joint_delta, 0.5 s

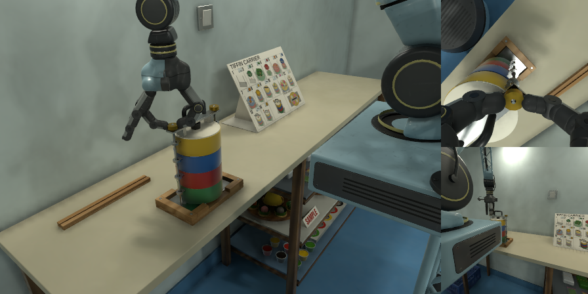R joints -7 21 22 120 -11 41 -8, 545 236 252, -1 0 -100, 72 70 0, 19, tips 0 -23 157, 30 108 170, 0 19 159, -30 109 169. Torso joints 557. Base. Camera -72 759 592, 59 -67 -45, -76 -64 -4

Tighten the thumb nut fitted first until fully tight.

R475497471499517500611485t500515493i500492505m500476486r500491506 B500500500
